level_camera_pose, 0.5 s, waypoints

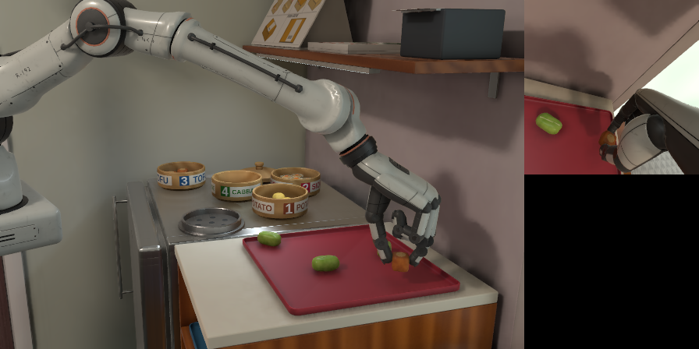R 245 378 872, 0 100 0, 98 0 -21, 11, tips 21 44 177, 21 90 178, 9 62 98, -14 57 87, -30 57 78. Base. Camera 440, 0 26 97, 100 0 0
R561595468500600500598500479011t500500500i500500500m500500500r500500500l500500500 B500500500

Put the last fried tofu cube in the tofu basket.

R549583484500600501598500482000t500505499i500495499m500501495r500502495l500502495
